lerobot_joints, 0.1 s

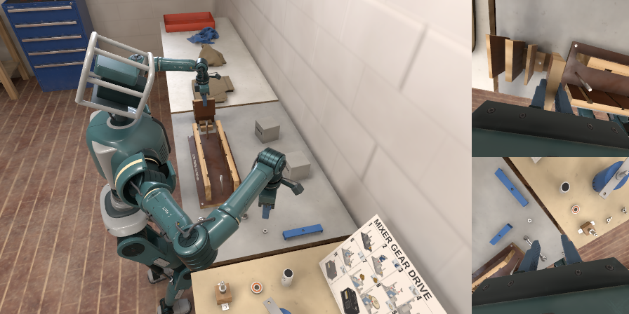R joints 141 76 -125 109 -75 101 65, 378 -395 293, 0 -1 -100, -57 -82 0, 42. L joints 112 73 -114 95 -84 86 10, 443 435 185, 1 0 -100, -17 -99 0, 17. Torso joints 421. Base. Camera 51 -904 1065, 29 68 -68, 92 -39 1
{"right_j1.pos": 141.3, "right_j2.pos": 76.2, "right_j3.pos": -124.8, "right_j4.pos": 108.8, "right_j5.pos": -75.0, "right_j6.pos": 101.0, "right_j7.pos": 64.9, "right_grip.pos": 38, "left_j1.pos": 112.1, "left_j2.pos": 72.9, "left_j3.pos": -114.2, "left_j4.pos": 94.8, "left_j5.pos": -84.2, "left_j6.pos": 86.1, "left_j7.pos": 10.5, "left_grip.pos": 16, "t1.pos": 420.7, "forward.pos": 0.0, "left.pos": 0.0, "turn_left.pos": 0.0}

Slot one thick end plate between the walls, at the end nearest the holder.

{"right_j1.pos": 141.3, "right_j2.pos": 76.2, "right_j3.pos": -124.9, "right_j4.pos": 108.8, "right_j5.pos": -75.0, "right_j6.pos": 101.0, "right_j7.pos": 64.8, "right_grip.pos": 38, "left_j1.pos": 113.8, "left_j2.pos": 72.5, "left_j3.pos": -112.7, "left_j4.pos": 96.8, "left_j5.pos": -83.3, "left_j6.pos": 89.0, "left_j7.pos": 13.0, "left_grip.pos": 0, "t1.pos": 420.8, "forward.pos": -0.1, "left.pos": 0.0, "turn_left.pos": 0.0}
